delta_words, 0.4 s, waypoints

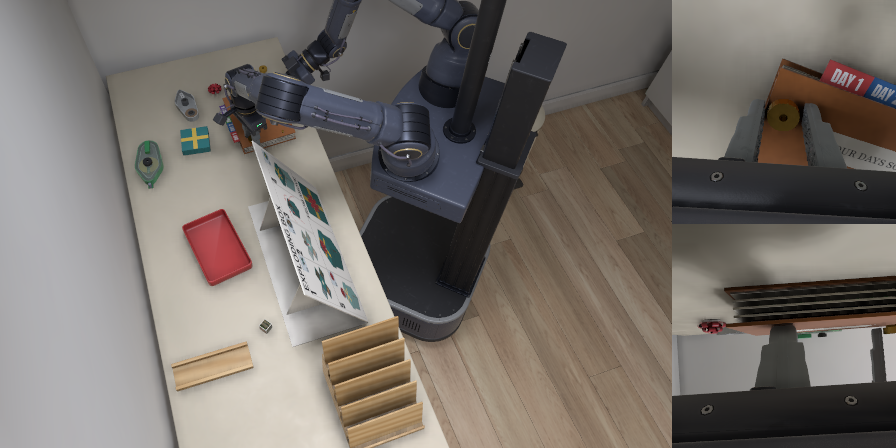R -181 1350 1301, -78 50 -37, 43 0 -90, 0. L -232 1349 1118, 0 100 0, -61 0 79, 31. Base. Camera 1394, 0 85 52, 100 0 0

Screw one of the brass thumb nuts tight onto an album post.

R right 1 down 3 tipright 1 open 1 L down 1 ccw 53 B500500500
